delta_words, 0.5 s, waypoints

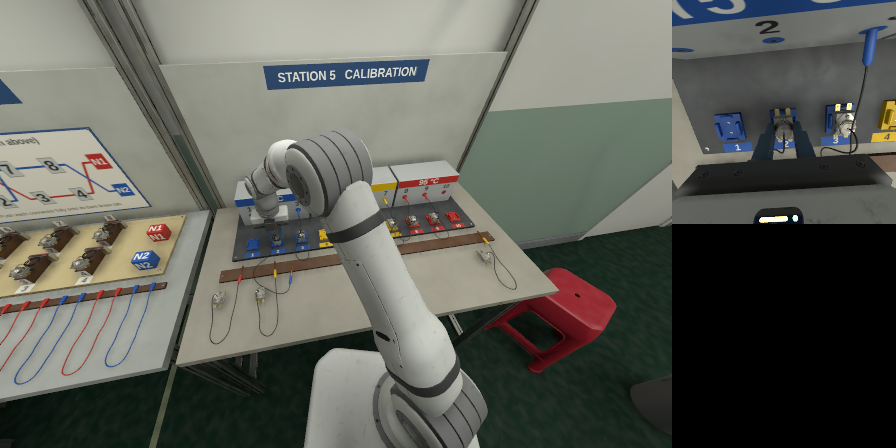R -208 593 507, -1 100 1, 98 0 18, 25. Base. Head 5 46. Camera 637, 0 72 69, 100 0 0

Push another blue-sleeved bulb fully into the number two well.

R up 1 tipright 1 open 11 B500500500
